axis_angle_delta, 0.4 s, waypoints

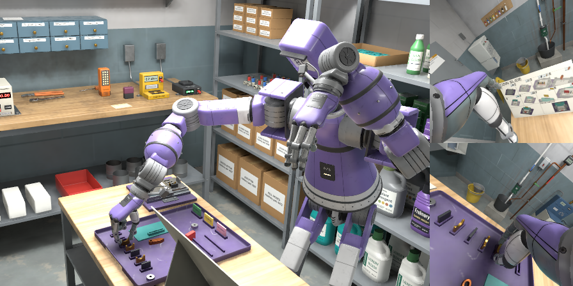R 572 -425 33, 1 0 -100, 93 -36 1, 12, tips 15 27 124, 17 64 126, 7 44 66, -10 41 58. L 569 123 454, 0 0 -100, -100 0 0, 96, tips 15 12 123, 21 -106 124, 4 -106 125, -13 -107 122. Base. Camera 1483 504 834, -78 -52 -35, -57 82 4

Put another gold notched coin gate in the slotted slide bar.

right position: -2.2 -0.3 4.0; gripper: 0.0; thumb: 0.2 2.0 -0.6; index: 0.2 -2.1 -0.7; middle: 0.0 0.0 -0.3; ring: 0.0 0.1 -0.2
left position: 0.1 0.0 0.0; rotation: 0.83 0.09 0.55 0.2
base: 0.0 0.0 0.0
